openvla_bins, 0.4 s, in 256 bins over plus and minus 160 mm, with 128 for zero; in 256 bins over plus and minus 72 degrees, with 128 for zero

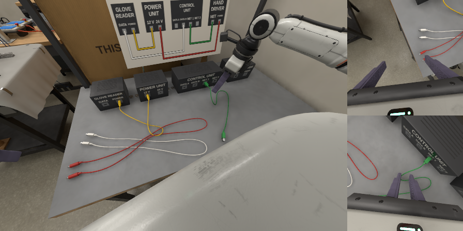R 202 -130 545, -19 48 85, 57 -65 50, 26. L -460 103 278, -1 39 92, 100 -5 4, 128. Base. Head -29 52. Camera 454, 0 -62 -79

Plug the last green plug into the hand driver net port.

129 165 98 128 95 86 51 128 128 128 128 128 128 255 128 128 128 128 128
